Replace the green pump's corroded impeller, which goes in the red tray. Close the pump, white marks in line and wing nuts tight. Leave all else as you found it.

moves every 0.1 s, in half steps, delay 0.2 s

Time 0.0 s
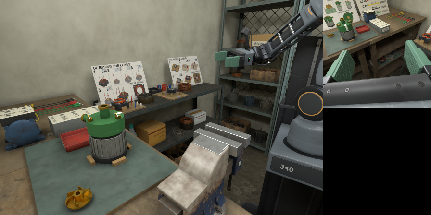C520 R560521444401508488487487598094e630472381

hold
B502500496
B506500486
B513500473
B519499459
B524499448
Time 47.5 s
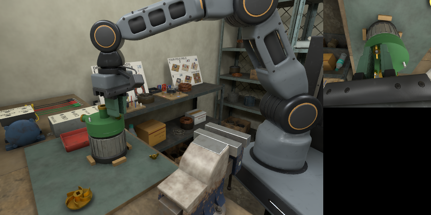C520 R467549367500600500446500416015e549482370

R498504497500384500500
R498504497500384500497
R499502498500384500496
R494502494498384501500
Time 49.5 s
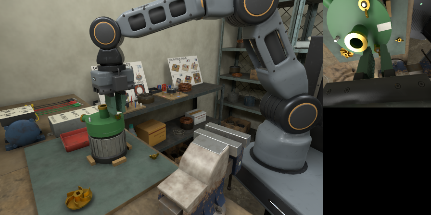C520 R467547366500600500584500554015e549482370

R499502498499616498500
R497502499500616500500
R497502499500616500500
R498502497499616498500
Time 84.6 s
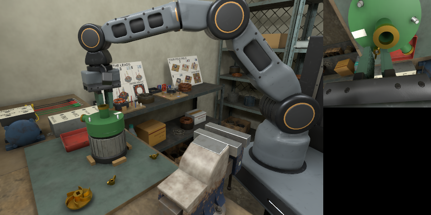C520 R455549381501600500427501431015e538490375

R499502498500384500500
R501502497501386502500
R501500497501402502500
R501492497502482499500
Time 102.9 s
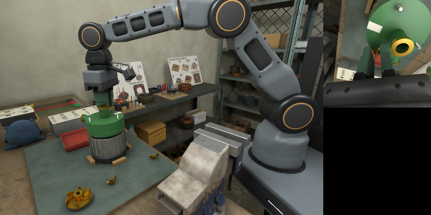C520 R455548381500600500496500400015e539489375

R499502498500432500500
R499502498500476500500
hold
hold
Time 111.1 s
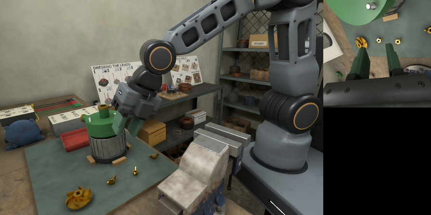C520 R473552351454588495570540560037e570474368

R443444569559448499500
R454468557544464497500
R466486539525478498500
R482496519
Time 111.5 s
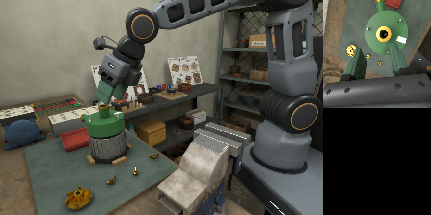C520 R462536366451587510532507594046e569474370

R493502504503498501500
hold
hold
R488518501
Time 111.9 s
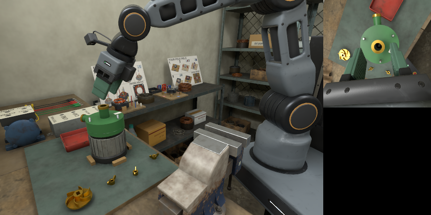C520 R459535370451586513525500597046e566475370

R479534502
R479546502
R487548502
R493540500
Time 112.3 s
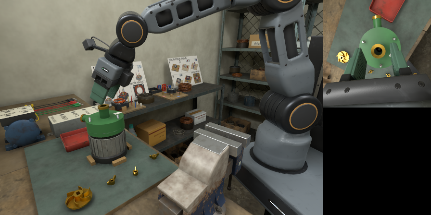C520 R456539370451586513525500597046e563476370

R497532499
R499518498
hold
hold
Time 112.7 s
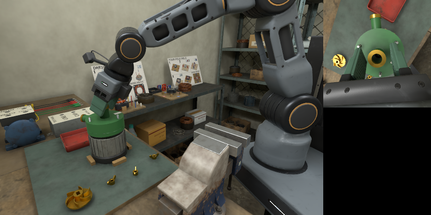C520 R455547370451586513525500597046e560477370

R497502499502500499460
R497502499502500499460
R498502497499500498460
R498502497499500498460
R497502499500500500465
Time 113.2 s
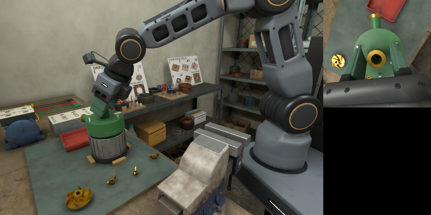C520 R455547370451586513525500597039e559477370

hold
hold
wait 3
R497486499
R497466499
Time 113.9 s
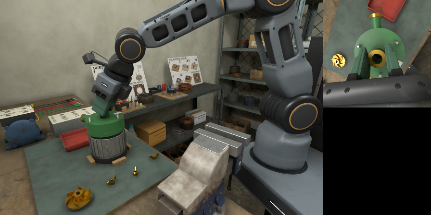C520 R455547370451586513525500597030e559477370

R499448498
R497440495
R485434481
R470438462500502500500
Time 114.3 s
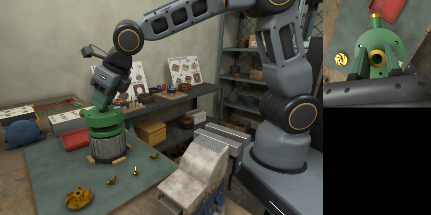C520 R455539370452587513526500597030e561476370

R447460439500506500500
R430488424500508500500
R428528421500508500500
R436560429499508503500
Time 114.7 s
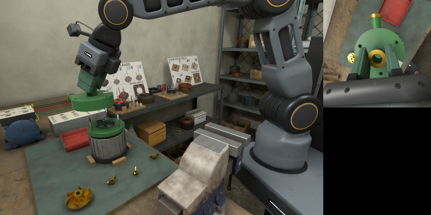C520 R449529363452587514528500596030e556479367

R449584445499508503500
R462600458499508503500
R477610472501506502500
R487610480500506500500
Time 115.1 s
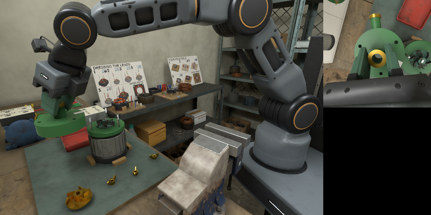C520 R435540348453587517534500594030e540489360

R496596486500506500500
R502578492
R504552495
R501532497
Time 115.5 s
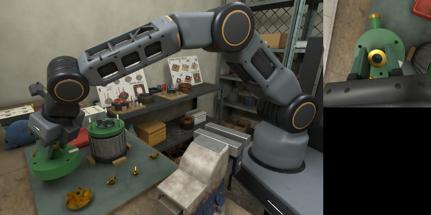C520 R431564344454587520539500592030e533497356

R502514499
R502504499
hold
R499502498500502500500
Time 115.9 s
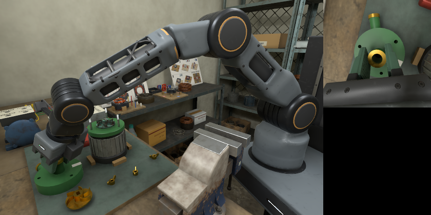C520 R431572344454586520539500592030e531499355

hold
hold
R500504500500500500516
hold
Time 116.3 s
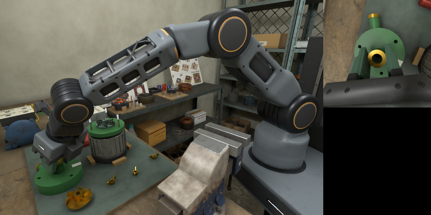C520 R431572344454586520540500592030e531499355

hold
R499504498
hold
hold
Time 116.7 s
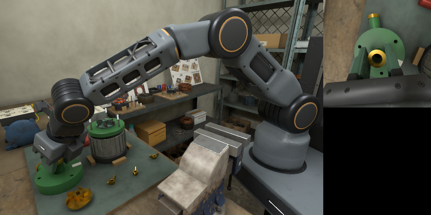C520 R432572344454586520540500592032e531499355

hold
hold
R497504499
hold
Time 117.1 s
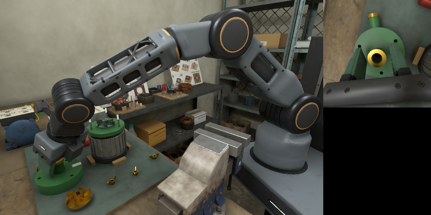C520 R432572344454586520540500592046e531500355

R499492498
R499474498
R499450498494500502484
R503430501482504505500
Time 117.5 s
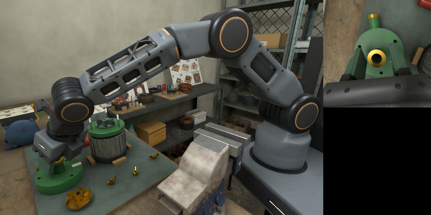C520 R432571344454586520540500592046e531499355

R513416513467510508500
R527406530451514509500
R545410549452520500500
R561430570469526482500
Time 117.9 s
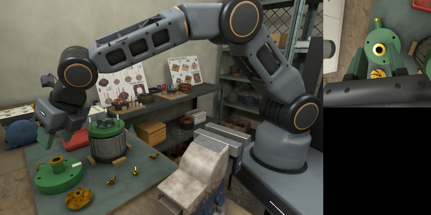C520 R435551347450586502545524586031e540489362

R571462578486528454500
R575488577497528427500
R564508563503522428500
R540522543504514452500
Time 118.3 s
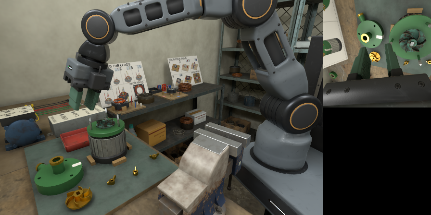C520 R449541361470595497565523572030e547483368

R523522523503508476500
R512512507
hold
R504500492
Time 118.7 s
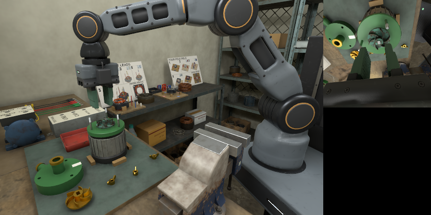C520 R456544371500600500576501565030e541487371

hold
hold
hold
R491506504
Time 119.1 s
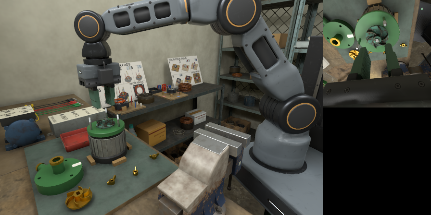C520 R457543370499600500576500565030e542487371

R491506501
R496504498
hold
R502500496502500499500
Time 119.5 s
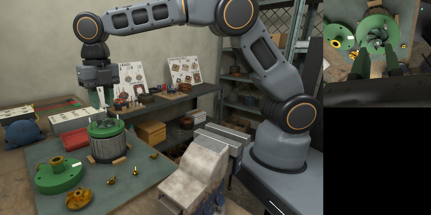C520 R456544371500600500576500565030e541488371

R501502494
R503514493
R501528494500498500500
R501542497500496500500
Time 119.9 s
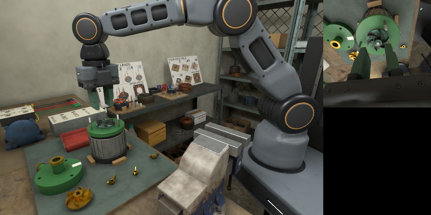C520 R456546370500600501576500565030e541487371

R499548498
R497540499
R497528499
R497516499
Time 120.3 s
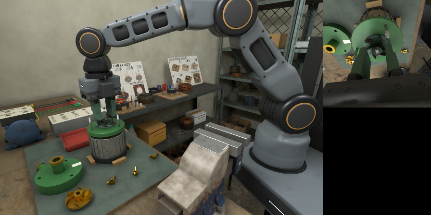C520 R457553370500600501575500567030e540488371

hold
R496504498500500500470
hold
hold
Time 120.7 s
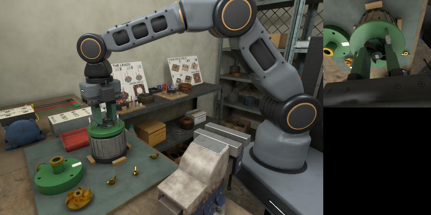C520 R457555370500600501575500567030e540489371

hold
hold
hold
hold
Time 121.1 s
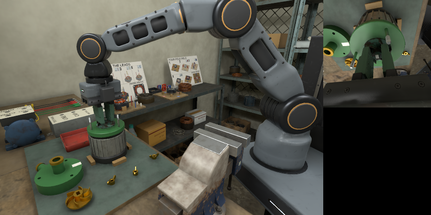C520 R457555370500600500575500567018e539489371

hold
R499486498
R497466499501500502500
R492444503501500512500
R483436507502500525500
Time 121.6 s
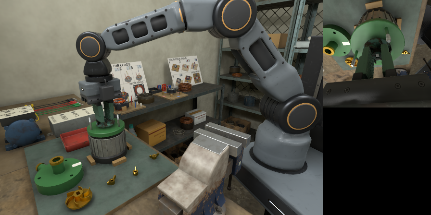C520 R457553370500600500575500567018e539489371

R463452517503500541500
R445482529504500553500
R428516543504500560500
R417546553503500555500
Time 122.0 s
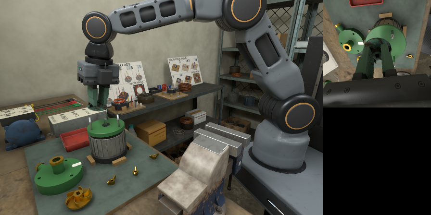C520 R450543374477597502573516567018e546484372

R418570554502500525500
R426582551502500492500
R436582545500500471500
R451572535500502464500
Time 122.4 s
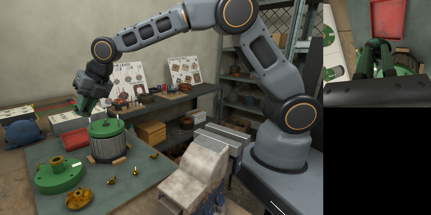C520 R435553385452588503566533567018e542487375

R466558528501500468500
R478542517501500480500
R487526509502500492500
hold
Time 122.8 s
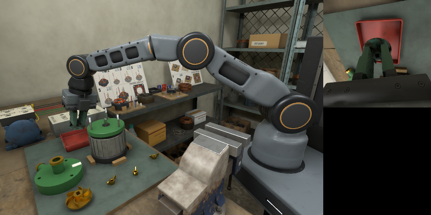C520 R424568393475597503572517567018e523508380

R499504498
hold
hold
hold
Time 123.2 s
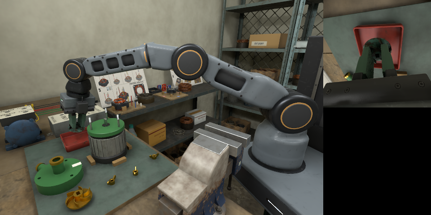C520 R423570394477597503573515567018e519515381

hold
R505498497
R507498496
hold
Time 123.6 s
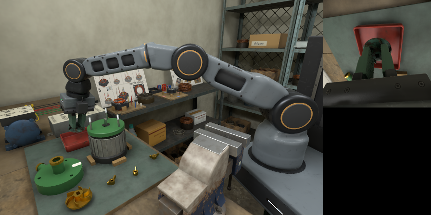C520 R423570394477597503573515567018e519515381

hold
hold
R503510491499500496500
R504520485499500491500
R503530486
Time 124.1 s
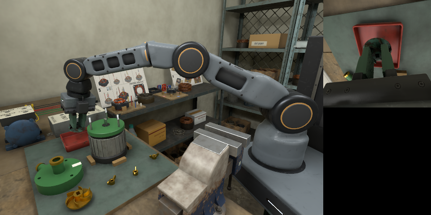C520 R424570394477597503573515567018e519514381

R503534493
R503530498
R502522499
R499512498
